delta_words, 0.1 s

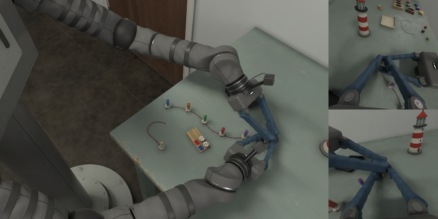R 298 750 417, 68 29 67, 70 0 -72, 16. L 301 726 421, 57 59 -57, -68 -6 -73, 8. Camera 1572, -1 82 58, 100 2 0

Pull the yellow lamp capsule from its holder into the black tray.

R right 0 close 5 L up 5 tipaway 0 close 3
